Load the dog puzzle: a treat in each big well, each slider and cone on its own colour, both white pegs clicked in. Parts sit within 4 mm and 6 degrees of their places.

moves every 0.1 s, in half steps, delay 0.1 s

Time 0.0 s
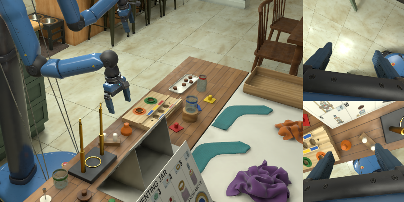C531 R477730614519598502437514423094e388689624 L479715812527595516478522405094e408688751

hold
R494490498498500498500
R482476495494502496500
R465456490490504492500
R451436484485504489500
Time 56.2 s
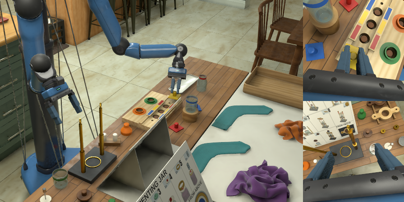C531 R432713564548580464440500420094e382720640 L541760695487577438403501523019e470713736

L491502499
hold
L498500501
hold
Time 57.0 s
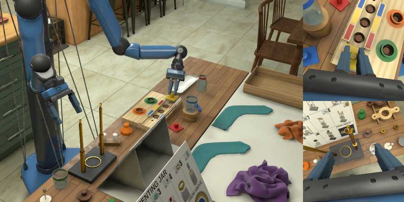C531 R432713564548580464440500420094e382720640 L540761695484577439404501527019e469713736

L500516500
L500512500
L500512500
L500510500
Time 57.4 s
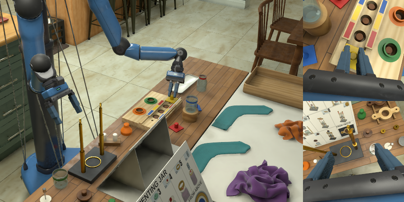C531 R432713564548580464440500420094e382720640 L540765695484577439404501527019e470713736

L500506500
hold
hold
L494502489
L488502477
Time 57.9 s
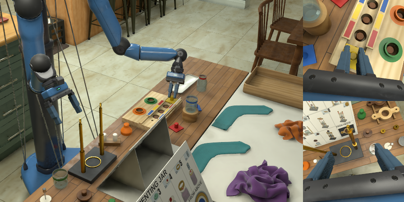C531 R432713564548580464440500420094e382720640 L540766695484577439404501527019e470713735

L480502467
L475502460
L472502450
L469502443
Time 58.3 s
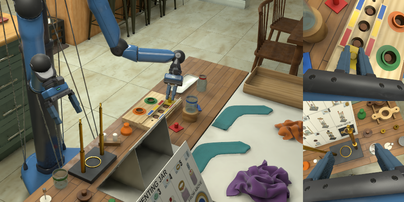C531 R432713564548580464440500420094e382720640 L536766688483577439404501527019e467714734

L467502442500502500500
L467502444
L471502449
L477502457
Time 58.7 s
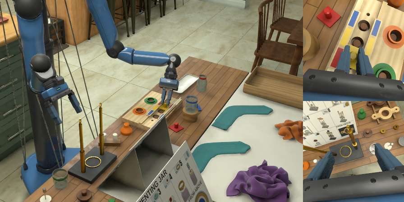C531 R432713564548580464440500420094e382720640 L529766676483578439404501528019e462715731

L483502470
L489502481
hold
L497502497
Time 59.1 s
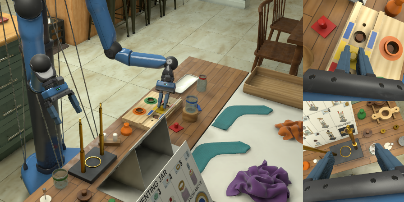C531 R432713564548580464440500420094e382720640 L525766669483578439404501528019e460716729

hold
hold
L500500500
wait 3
L500500500500500500510
L500500500500500500508
hold
hold
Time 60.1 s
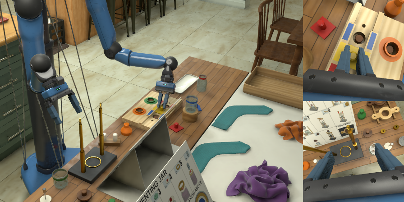C531 R432713564548580464440500420094e382720640 L525766669483578439404501528019e459716729

hold
hold
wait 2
L501486508
L503470516500498500500
